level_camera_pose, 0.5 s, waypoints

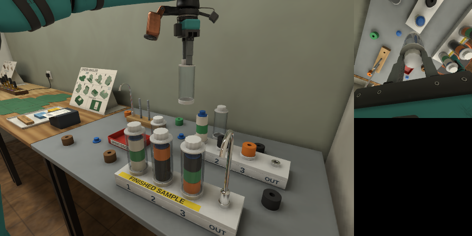R 36 40 645, 0 100 1, 22 1 -98, 36. Camera 396, 0 37 93, 100 1 0
R509510411500600501522501402036

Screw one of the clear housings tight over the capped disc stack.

R524513404500600500530500405027
